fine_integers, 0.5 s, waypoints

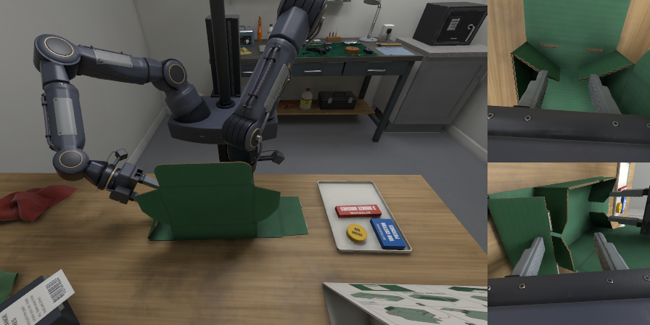R 521 -126 951, -5 82 -57, -4 57 82, 66. L 514 108 936, 0 1 -100, 100 7 0, 54. Base. Camera 916 135 1422, -76 -5 -65, -4 100 -2
52146,-12579,95085,865,-27584,-14413,6591,51387,10814,93592,-21431,-22945,-131,5382,0,0,0

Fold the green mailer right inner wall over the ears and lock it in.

52172,-13179,91085,954,-29974,-8908,11000,51344,11813,92992,-21383,-22940,98,4994,0,5,-2
